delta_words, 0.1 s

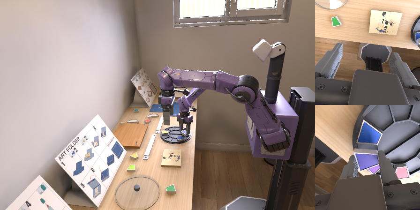R 140 758 1247, 0 100 -1, -76 0 65, 42. L 29 498 956, 0 100 0, 23 0 97, 94. Base. Camera 816, -2 41 91, 100 6 0

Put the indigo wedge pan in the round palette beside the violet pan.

R left 1 down 9 tipaway 0 close 10 L right 0 B500500500
